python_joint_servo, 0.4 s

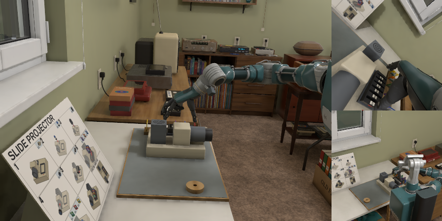R joints 70 62 -72 111 47 -67 41, 582 -239 124, 11 -15 -98, 98 16 8, 96, tips 15 -14 122, 24 107 124, 6 108 125, -10 43 85, -23 45 89. Torso joints 576. Camera 460 1011 555, 14 -94 -31, -99 -16 4
arm.servo_j([1.226, 1.091, -1.255, 1.943, 0.829, -1.163, 0.713])
arm.gripper.move(0.096)
arm.move_thumb(0.015, -0.014, 0.122)
arm.move_index(0.024, 0.107, 0.124)
arm.move_middle(0.006, 0.108, 0.125)
arm.move_ring(-0.010, 0.043, 0.085)
arm.move_little(-0.023, 0.045, 0.089)
torso.move(0.576)

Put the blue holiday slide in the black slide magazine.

arm.servo_j([1.219, 1.105, -1.252, 1.941, 0.836, -1.143, 0.707])
arm.move_thumb(0.015, -0.008, 0.124)
arm.move_index(0.024, 0.103, 0.125)
arm.move_middle(0.006, 0.104, 0.125)
arm.move_ring(-0.010, 0.040, 0.067)
arm.move_little(-0.021, 0.039, 0.062)
